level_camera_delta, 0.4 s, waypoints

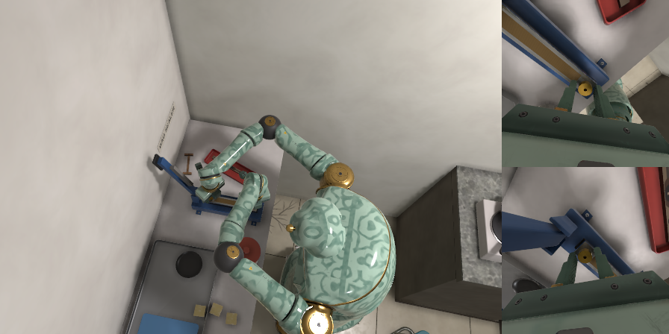R -128 1407 563, -6 100 1, 69 4 72, 32. L 45 1407 528, 0 100 0, 95 0 30, 33. Base. Camera 1494, 2 90 44, 100 -2 0

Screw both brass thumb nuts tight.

R500500500499530500468 L500500500500530500467 B500500500
